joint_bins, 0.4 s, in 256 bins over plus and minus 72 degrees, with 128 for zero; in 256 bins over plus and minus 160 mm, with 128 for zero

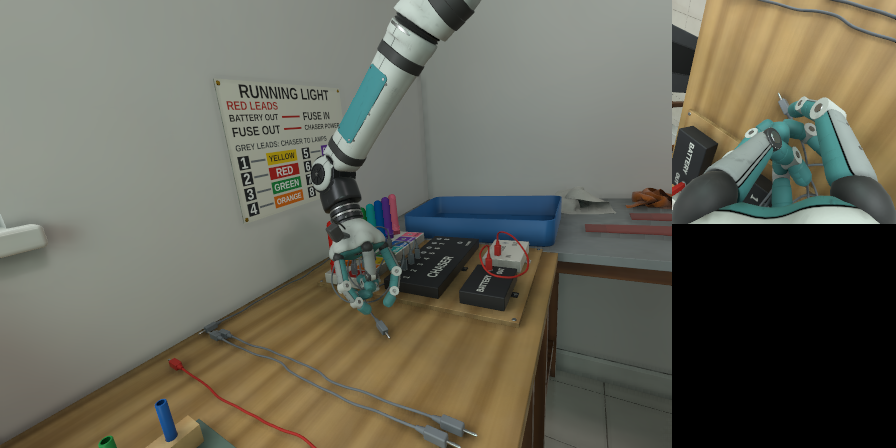R joints 1 56 81 17 71 23, 576 64 45, -43 29 -86, 71 -48 -51, 23, tips 0 30 93, 20 -6 147, 10 -6 122, 7 -15 111, -20 -6 146. Torso joints 659. Base. Camera 308 489 319, 59 -77 -24, -80 -58 -13

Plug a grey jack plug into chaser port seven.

128 131 126 128 127 129 39 128 128 128 128 128 128 128 128 128 128 128 128 128 128 128 128 128 128 128
